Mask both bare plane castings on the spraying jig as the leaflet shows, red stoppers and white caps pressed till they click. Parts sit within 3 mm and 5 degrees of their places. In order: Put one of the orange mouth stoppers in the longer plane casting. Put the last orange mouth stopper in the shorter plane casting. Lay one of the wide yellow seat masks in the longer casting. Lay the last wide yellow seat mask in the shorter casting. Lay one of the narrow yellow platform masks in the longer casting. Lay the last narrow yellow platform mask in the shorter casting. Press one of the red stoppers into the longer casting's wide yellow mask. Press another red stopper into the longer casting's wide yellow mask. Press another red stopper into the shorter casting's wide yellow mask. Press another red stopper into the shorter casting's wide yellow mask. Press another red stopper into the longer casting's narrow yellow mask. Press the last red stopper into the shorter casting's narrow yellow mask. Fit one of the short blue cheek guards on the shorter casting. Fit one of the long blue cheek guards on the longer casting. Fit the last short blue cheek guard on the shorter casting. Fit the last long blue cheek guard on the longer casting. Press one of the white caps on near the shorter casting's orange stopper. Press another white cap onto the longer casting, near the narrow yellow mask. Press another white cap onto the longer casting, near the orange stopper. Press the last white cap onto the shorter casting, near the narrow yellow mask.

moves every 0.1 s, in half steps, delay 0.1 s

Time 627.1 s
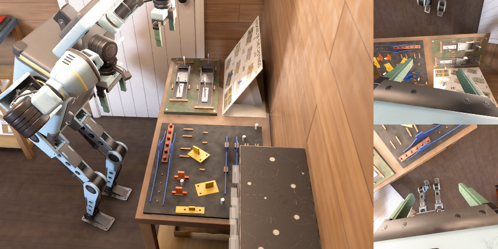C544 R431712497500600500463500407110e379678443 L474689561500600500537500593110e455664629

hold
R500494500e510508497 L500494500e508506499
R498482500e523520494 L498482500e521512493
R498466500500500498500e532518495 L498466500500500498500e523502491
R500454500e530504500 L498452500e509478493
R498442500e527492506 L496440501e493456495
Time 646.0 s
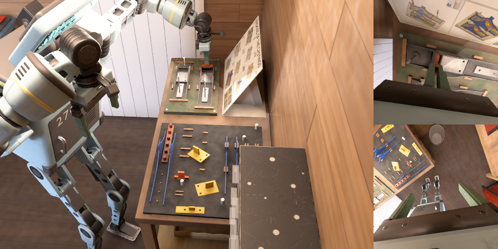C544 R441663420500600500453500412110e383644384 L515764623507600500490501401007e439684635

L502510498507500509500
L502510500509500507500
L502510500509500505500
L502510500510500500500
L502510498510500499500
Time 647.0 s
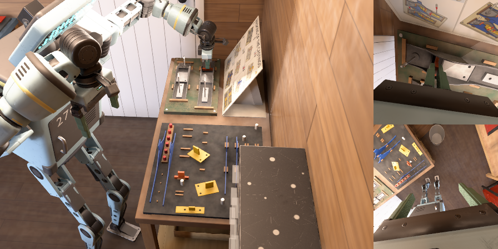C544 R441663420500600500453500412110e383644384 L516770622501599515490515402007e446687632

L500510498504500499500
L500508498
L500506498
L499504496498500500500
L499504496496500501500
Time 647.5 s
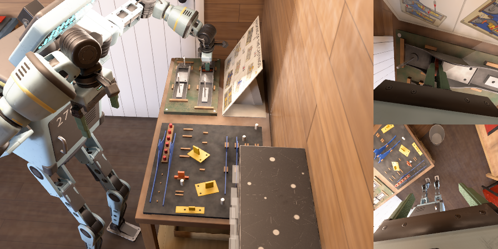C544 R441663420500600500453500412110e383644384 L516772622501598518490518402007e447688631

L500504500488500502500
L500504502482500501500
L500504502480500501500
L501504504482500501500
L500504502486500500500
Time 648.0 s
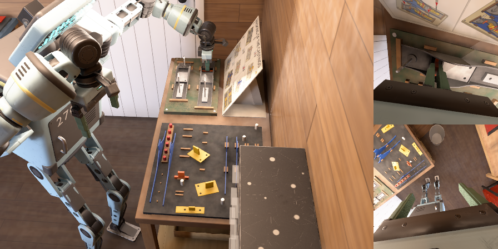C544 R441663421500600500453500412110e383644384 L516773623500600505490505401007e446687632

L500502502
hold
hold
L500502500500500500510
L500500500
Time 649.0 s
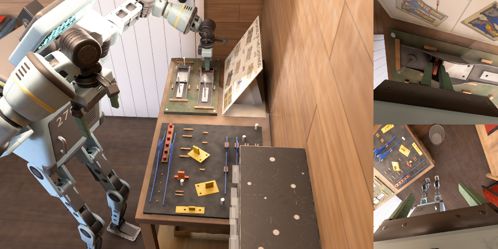C544 R441663420500600500453500412110e383644384 L516771623500600500490500401017e445687632

L497432490e479498511
L496426476e479500509
L494428460e490494503
L487442439
L486448419
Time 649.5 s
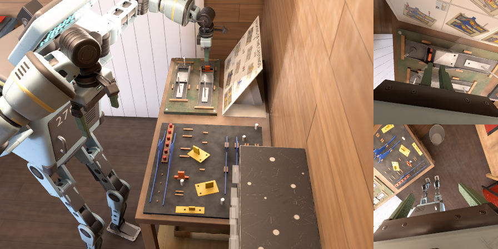C544 R441664420500600500453500412110e383644384 L514754616500600501490501401017e441685634

L486452407
L481468398
L480480392
L481486390
L481490390
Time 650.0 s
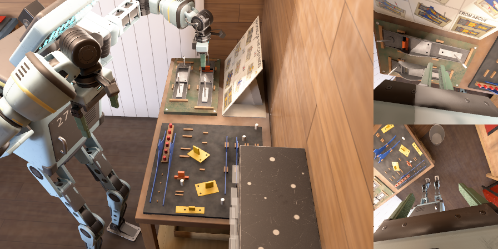C544 R441663421500600500453500412110e383644384 L509744589500600501490501401017e444686632

L479494390
L479500388
L479502390e561512459
L479506390e563512450
L481504390
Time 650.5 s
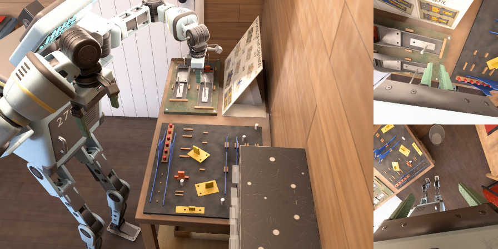C544 R441663421500600500453500412110e383644384 L504743559500600501490501401017e458690624

L477512390
L480508392
L480510392
L479512390
L479512390
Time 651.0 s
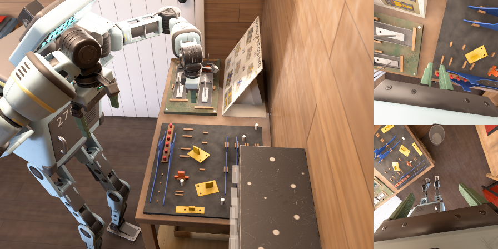C544 R441663421500600500453500412110e383644384 L498746530500600501490501401017e476695606

L481514390e546512404
L481514390
L479514390
L478518392
L480518394
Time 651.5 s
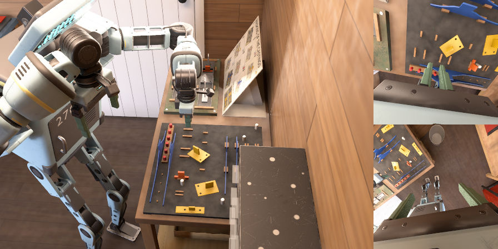C544 R441663420500600500453500412110e383644384 L492750500500600501490501401017e488699579

L480520394
L480524394
L481526398
L484530407
L487534425
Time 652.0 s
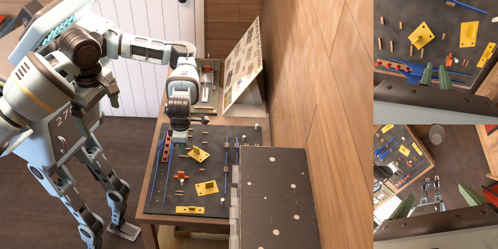C544 R441663420500600500453500412110e383644384 L487756472500600501490501401017e489704550

L490534445
L496526470
L498520486
L499512496
hold
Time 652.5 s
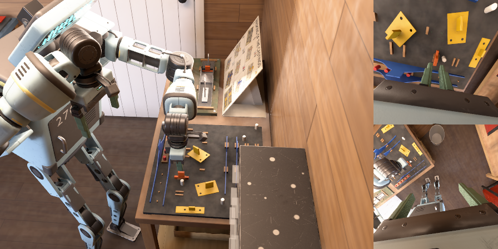C544 R441663421500600500453500412110e383644384 L485763461500600500490500401017e486707538

hold
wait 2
L500512500
L502524500
L502536500500502500500
L500540500
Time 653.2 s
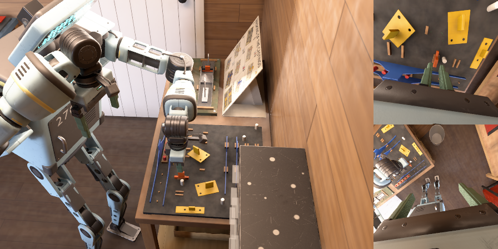C544 R441663421500600500453500412110e383644384 L485766461500600500490500401017e486709538

L498534500
L500522500
L502510500
hold
L500500500
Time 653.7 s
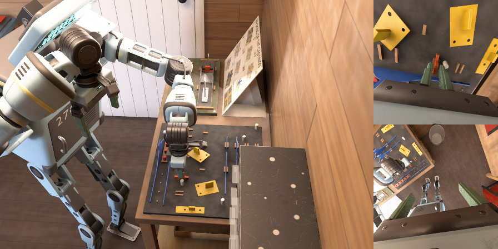C544 R441663420500600500453500412110e383644384 L485773461500600500489500401017e485712538

L500500500500500500483
hold
hold
hold
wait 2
L500486500
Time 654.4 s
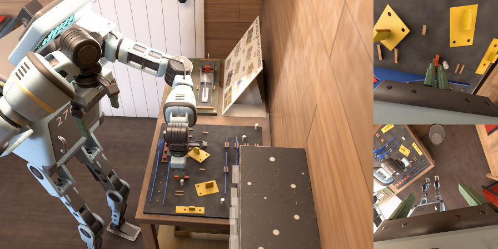C544 R441663420500600500453500412110e383644384 L485773461500600500489500401007e485712538

L501470504e509480505
L502452524e514472524
L499444547e517472546
L501442573
L500450593
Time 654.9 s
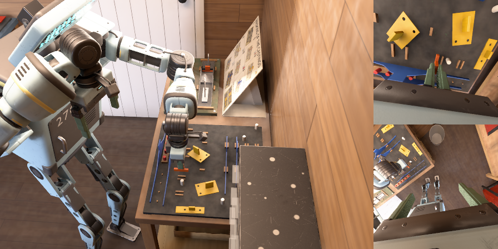C544 R441663420500600500453500412110e383644384 L485764466501600500489500401007e488707543

L501456601
L500460607
L500466609
L500470607
L500472609
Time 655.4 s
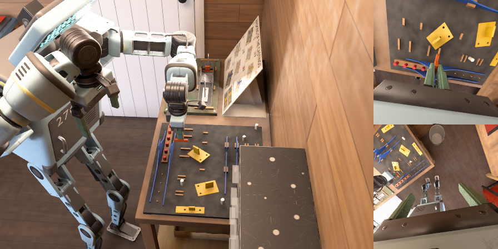C544 R441663420500600500453500412110e383644384 L485752493501600500489500401007e489702570

L501472611
L499474611
L499476611
L500478609e442470600
L500478609
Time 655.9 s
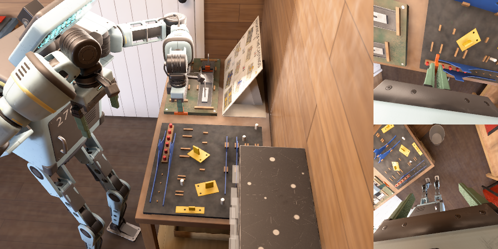C544 R441663421500600500453500412110e383644384 L485745523500600500489500401007e480696599

L501478611
L500480609
L500480609
L501482611
L501484611
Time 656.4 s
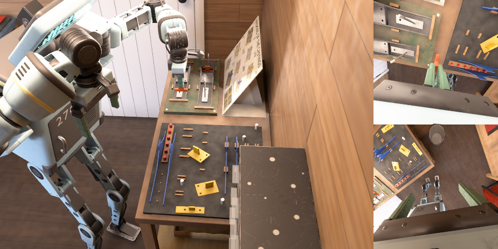C544 R441663421500600500453500412110e383644384 L486739552500600500489500401007e458689624

L501486611
L499488613e403484541
L501492611
L501498611500498500500
L501502611
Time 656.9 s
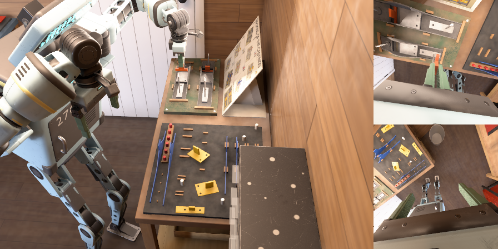C544 R441663420500600500453500412110e383644384 L486736583500600500489500401007e432683637

L501510611e433494512
L500520609
L499532601
L500544593
L501556575e482504501
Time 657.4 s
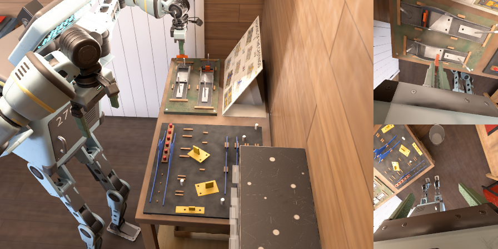C544 R441663421500600500453500412110e383644384 L486740612499600500490500401007e415681640

L500562555e494508501
L499564535e502506500
L501558518e508504501
L501544506e510506500
L500524502
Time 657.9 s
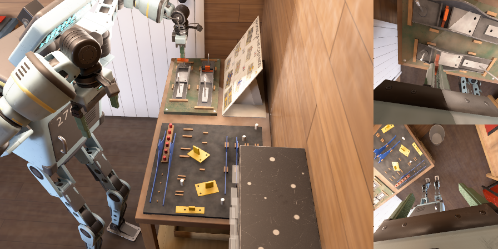C544 R441663421500600500453500412110e383644384 L486756625499600500490500401007e413682641

L498512500
hold
hold
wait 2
L502502500500500498500
L502504500499500492500
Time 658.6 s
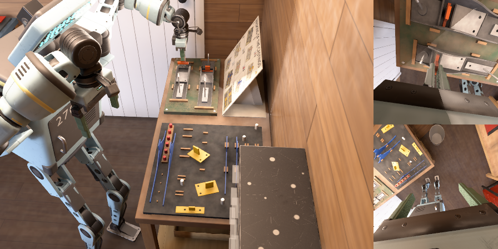C544 R441663421500600500453500412110e383644384 L486759626500600500490500401007e414682641

L502504498500500488500
L498504500500500488500
L498506500499500492500
L498506500
L498508500
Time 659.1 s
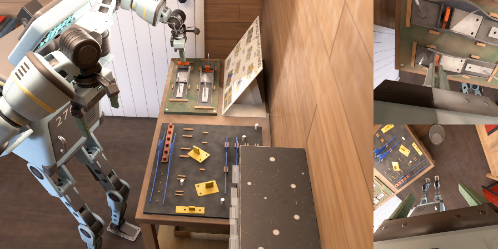C544 R441663420500600500453500412110e383644384 L486761625508600499490500401007e410682641

L496508501
L496508501
L498510500503500506500
L502510500505500507500
L504510499505500509500
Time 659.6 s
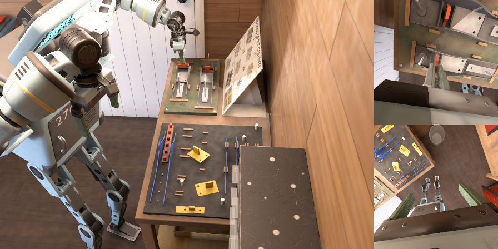C544 R441663420500600500453500412110e383644384 L485763625507600500490501401007e411682641

L504510499507500507500
L502510498509500505500
L500510498509500505500
L500510498509498503500
L502510498510500499500
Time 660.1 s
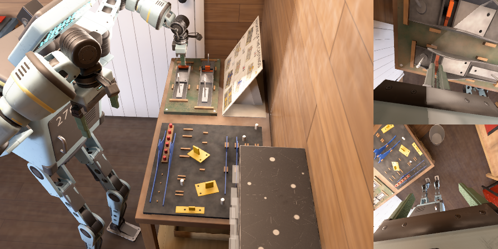C544 R441663421500600500453500412110e383644384 L486766625501600507490507401007e417682640

L502510498510500499500
L500510500508500499500
L500510500508500499500
L500510498506500499500
L500510498504500499500
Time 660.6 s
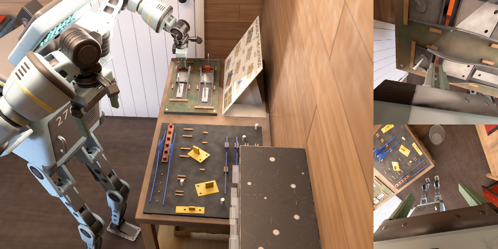C544 R441663421500600500453500412110e383644384 L486768625502599515490515402007e419681640

L500508500
L500506498502500500500
L500506498
L499504496498500500500e500508500
L500504498494500501500
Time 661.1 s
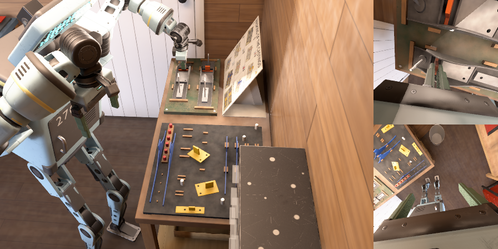C544 R441663421500600500453500412110e383644384 L486770624502598518490518402007e421682640

L500504500486500502500
L500504502480500503500
L500504502480500501500
L501504504482500501500
L500502502488500500500
